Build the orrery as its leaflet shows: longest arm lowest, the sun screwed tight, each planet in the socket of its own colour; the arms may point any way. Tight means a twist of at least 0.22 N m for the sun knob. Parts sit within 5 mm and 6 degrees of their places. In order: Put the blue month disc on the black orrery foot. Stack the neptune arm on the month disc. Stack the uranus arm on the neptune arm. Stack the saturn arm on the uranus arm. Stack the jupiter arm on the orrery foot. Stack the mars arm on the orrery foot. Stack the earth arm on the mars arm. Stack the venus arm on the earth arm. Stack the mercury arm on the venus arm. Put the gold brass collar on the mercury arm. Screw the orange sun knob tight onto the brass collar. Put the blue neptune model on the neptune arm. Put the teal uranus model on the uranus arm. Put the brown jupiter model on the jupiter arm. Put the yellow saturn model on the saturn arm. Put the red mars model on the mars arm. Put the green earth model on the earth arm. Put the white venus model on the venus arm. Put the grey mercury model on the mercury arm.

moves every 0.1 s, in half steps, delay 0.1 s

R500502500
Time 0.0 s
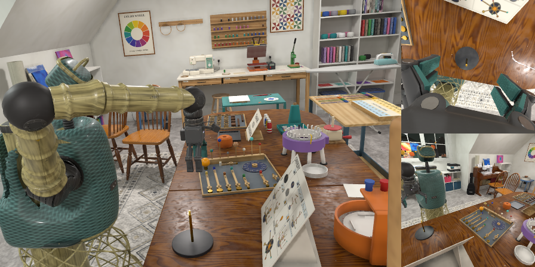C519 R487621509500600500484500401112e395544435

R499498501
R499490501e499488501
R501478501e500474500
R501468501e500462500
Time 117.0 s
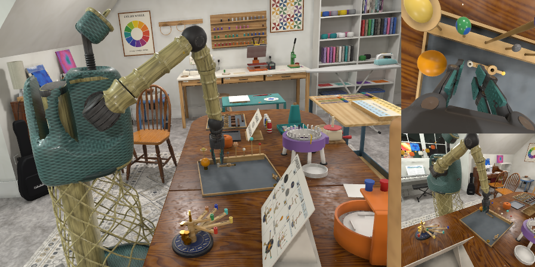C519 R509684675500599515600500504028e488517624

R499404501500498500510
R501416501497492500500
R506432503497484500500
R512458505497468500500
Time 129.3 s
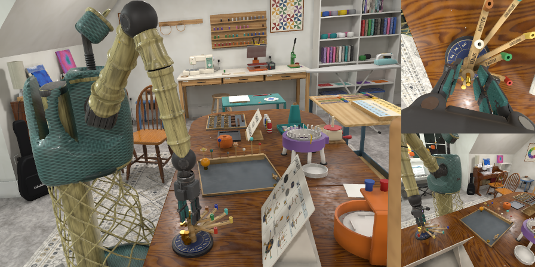C519 R475674510500600500587500451036e451499517

R499468501
R500440506
R506418511500502500500
R516404521500504500500e415436531
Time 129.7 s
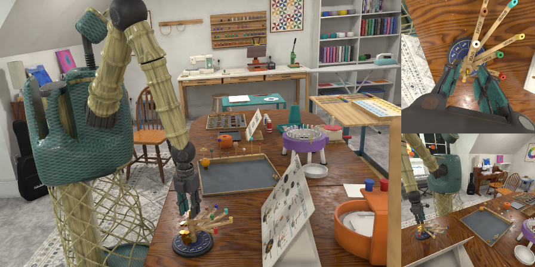C519 R476661511501600500587499451036e438490518

R528406531500508500492e434438551
R545416546501510501500e462448560
R558430558501512501500e484458564
R567450566500516500500e519468580
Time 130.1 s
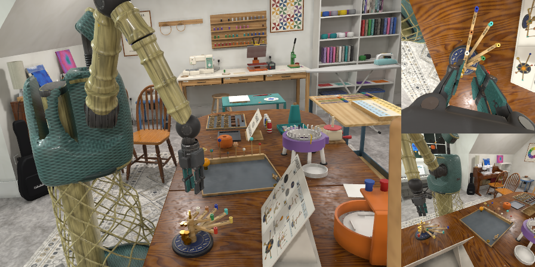C519 R485642520501600500583499445028e430478531

R573466575500518500500e538480580
R579478580501518501500e543490569
R579486580503518500500
R577490579501520499500
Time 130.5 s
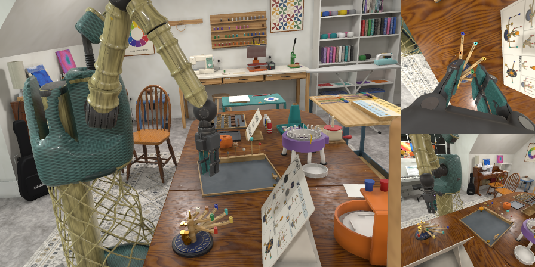C519 R501636536500600499575500434028e440476547

R577490579501520499500
R579490580501518499500
R579490580501518499500
R579490580503518500500
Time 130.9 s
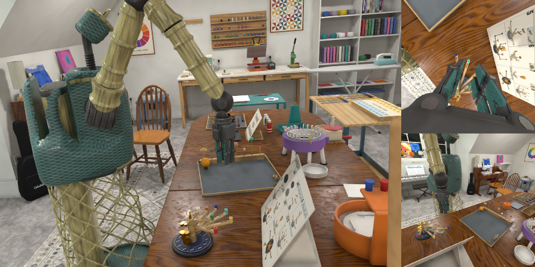C519 R518633553500600499565499424028e450477562

R579490580503520500500
R577490579501520499500
R577490579501518499500
R577488579501518499500
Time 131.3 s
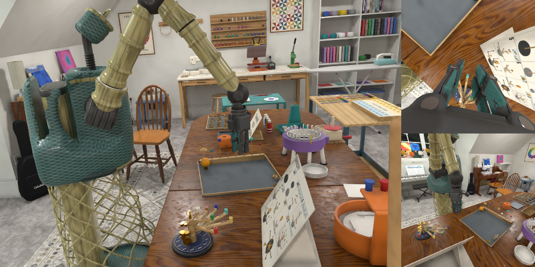C519 R537630572500600500552500415028e458480576

R579490580501520499500
R579490580500518500500
R577490579500518500500
R576490580501518499500
